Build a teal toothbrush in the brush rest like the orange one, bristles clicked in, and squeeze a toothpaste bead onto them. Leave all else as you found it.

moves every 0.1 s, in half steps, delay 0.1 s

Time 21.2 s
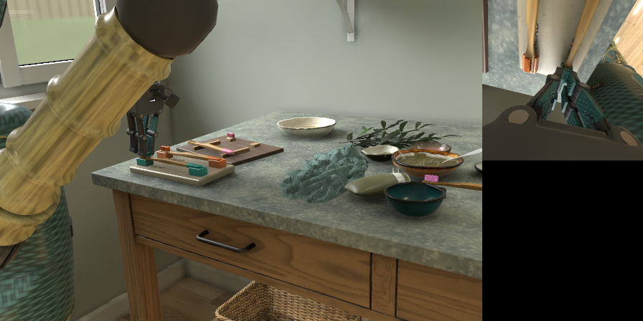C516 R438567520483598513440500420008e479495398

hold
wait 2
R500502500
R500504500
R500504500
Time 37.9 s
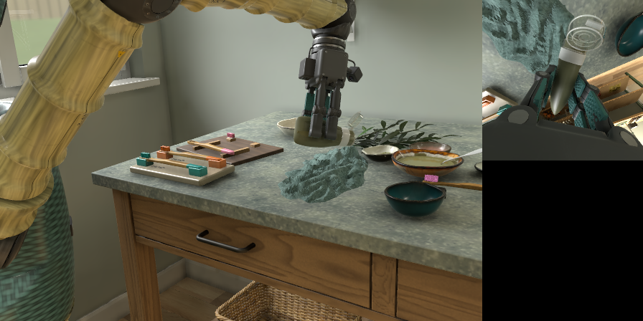C516 R528553477477592469520474406033e469484400

R396486539511526518500
R398486541511528518500e478494473
R399486539512528516500
R399488536511528518500
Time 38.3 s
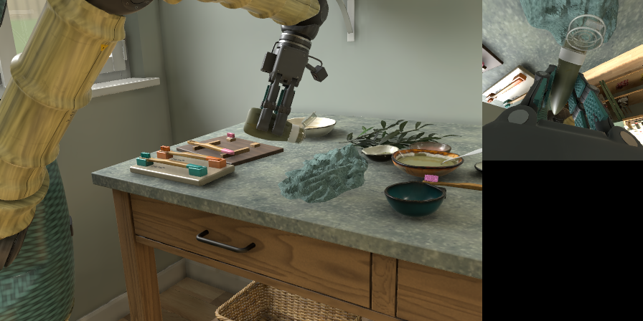C516 R508550485463591481505482402033e465482397

R398486538511528518500
R398486541511528518500
R398486538512528516500
R398486538512528516500e484512457
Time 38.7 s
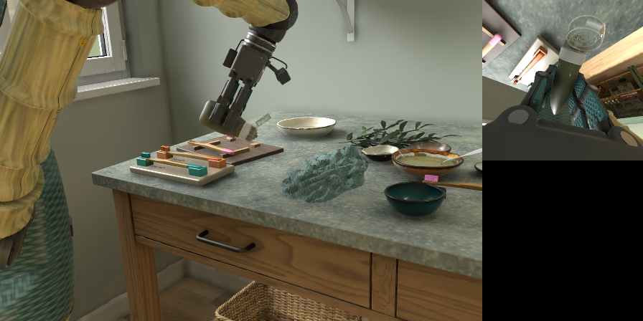C516 R486547493450587497487489402033e459480391

R399486539511528518500e502530449
R400488538513528519500e513544445
R400488538514528518500e518550444
R398486538512528516500e515548449
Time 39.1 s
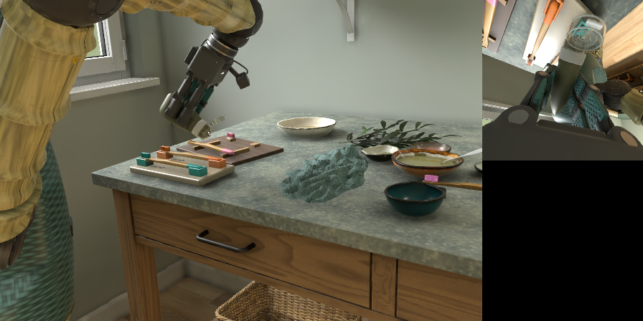C516 R461544502441579518465495406033e459487378

R400486538511528518500e517546456
R402488536513528519500e506534463
R414502531512526516500e494520468
R432518526512524513500e490514472
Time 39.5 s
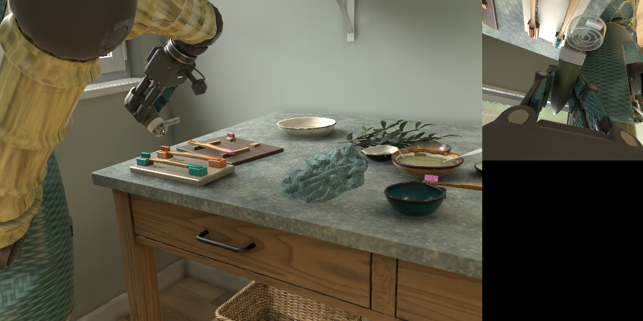C516 R440543510438570536448497415033e459493371

R463532515511518509500e498518475
R488536505509512505500
R499524502
R500508500
